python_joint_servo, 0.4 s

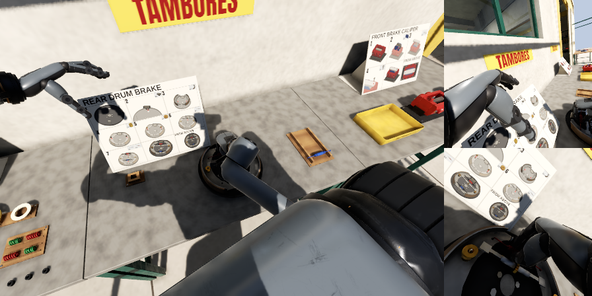R joints -17 22 -19 120 -14 -59 41, 476 -263 74, 15 -3 -99, 96 -22 15, 8, tips 16 33 124, 24 57 126, 6 58 125, -14 43 56. L joints 53 48 -33 90 110 -53 -13, 639 36 369, -12 -62 -78, -60 67 -44, 96, tips 17 13 122, 29 -106 123, 6 -107 125, -18 -107 121. Torso joints 778. Camera 113 -38 684, 51 -31 -81, -52 -85 0
right.servo_j([-0.298, 0.380, -0.335, 2.092, -0.236, -1.037, 0.720])
right.gripper.move(0.008)
right.move_thumb(0.016, 0.033, 0.124)
right.move_index(0.024, 0.057, 0.126)
right.move_middle(0.006, 0.058, 0.125)
right.move_ring(-0.014, 0.043, 0.056)
left.servo_j([0.922, 0.844, -0.580, 1.576, 1.928, -0.919, -0.226])
left.gripper.move(0.096)
left.move_thumb(0.017, 0.013, 0.122)
left.move_index(0.029, -0.106, 0.123)
left.move_middle(0.006, -0.107, 0.125)
left.move_ring(-0.018, -0.107, 0.121)
torso.move(0.778)

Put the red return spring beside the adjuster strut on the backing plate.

right.gripper.move(0.016)
right.move_thumb(0.016, 0.028, 0.124)
right.move_index(0.024, 0.061, 0.126)
right.move_middle(0.006, 0.063, 0.125)
right.move_ring(-0.013, 0.043, 0.056)
left.move_index(0.029, -0.106, 0.124)
